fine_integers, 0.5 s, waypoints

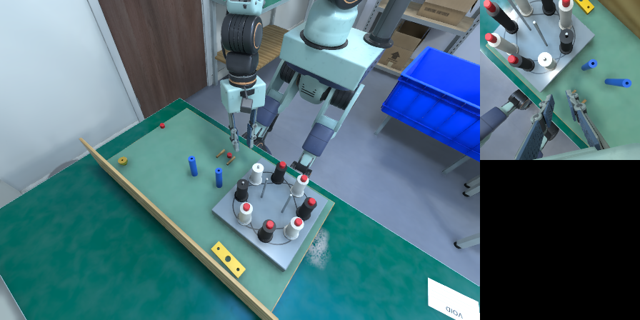R 413 -3 114, 8 15 -99, 86 -51 -1, 31. Base. Camera 760 233 589, -49 -34 -80, -63 77 6
41251,-279,11355,-26391,-15057,-2153,3067,0,0,0

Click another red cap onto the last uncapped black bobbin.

41602,-5215,7633,-23961,-18222,-2415,3068,-8,-11,0
